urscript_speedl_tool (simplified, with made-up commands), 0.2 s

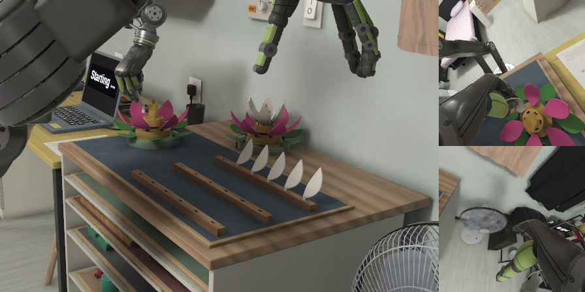R 111 106 681, 0 100 -1, 99 0 17, 96, tips 15 -12 123, 21 106 124, 4 106 125, -13 107 122, -28 104 102. L -216 346 1552, 20 97 17, 72 -26 64, 0, tips 15 -40 124, 23 -53 125, 6 -51 125, -10 -42 56, -22 -42 51. Base. Camera 493, 1 29 96, 100 -4 0

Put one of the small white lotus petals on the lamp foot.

right: speedl(in_tool([0.000, 0.000, 0.000, 0.00, 0.00, 0.00]), a=5)
right: rq_move(0)
right: set_thumb([0.000, 0.000, 0.000])
right: set_index([0.000, 0.000, 0.000])
right: set_middle([0.000, 0.000, 0.000])
right: set_ring([0.000, 0.000, 0.000])
right: set_little([0.000, 0.000, 0.000])
left: speedl(in_tool([0.006, -0.003, 0.009, 0.00, -0.01, 0.03]), a=5)
left: rq_move(255)
left: set_thumb([0.000, 0.000, 0.000])
left: set_index([0.000, 0.000, 0.000])
left: set_middle([0.001, 0.006, -0.002])
left: set_ring([0.000, 0.000, 0.000])
left: set_little([0.000, 0.000, 0.000])
set_base([0.000, 0.000, 0.00])
